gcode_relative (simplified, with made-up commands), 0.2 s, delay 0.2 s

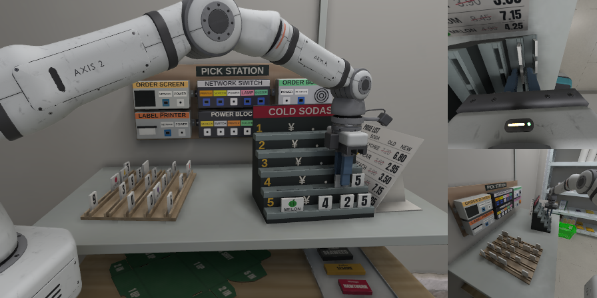R 497 -584 88, 0 1 -100, -97 -24 0, 19. Camera -226 -404 337, 96 15 -24, 15 -99 -1

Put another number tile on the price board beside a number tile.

G91 G1 X-0.8 Y11.3 Z26.1 A0.2 B0.1 C2.5 S19.2
